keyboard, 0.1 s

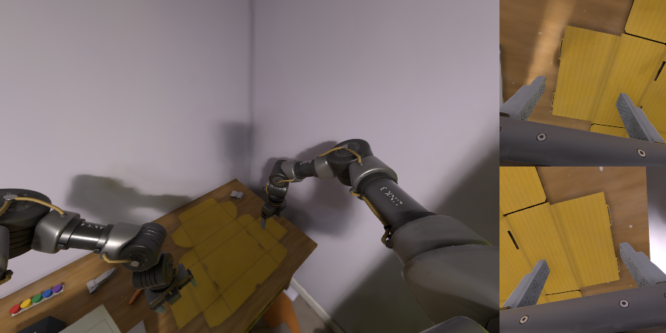R 103 660 495, -7 100 -3, 78 7 62, 95. L -232 663 204, 3 100 5, 76 -6 65, 95. Base. Camera 1548, 0 58 82, 100 0 0

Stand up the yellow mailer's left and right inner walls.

-
